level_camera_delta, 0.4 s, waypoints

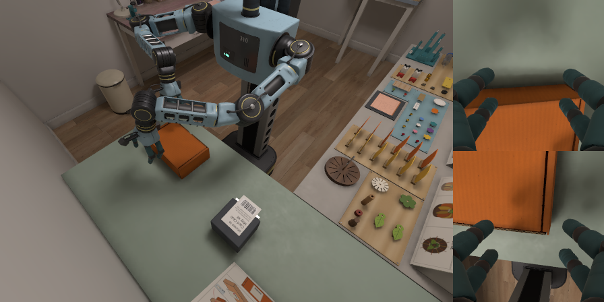R -221 635 662, 3 95 -31, -72 23 65, 70, tips 19 -43 131, 19 43 131, -19 43 131, -19 -43 131. L -285 627 458, -25 97 2, -69 -19 69, 70, tips 18 43 131, 19 -43 131, -19 -43 132, -19 44 132. Base. Camera 752, 0 81 59, 100 0 0

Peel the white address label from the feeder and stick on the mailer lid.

R499501500500500500501t500500500i500501500m500500500r500501500 L500501500500500499499t500500500i500500500m500500500r500499500 B493500520
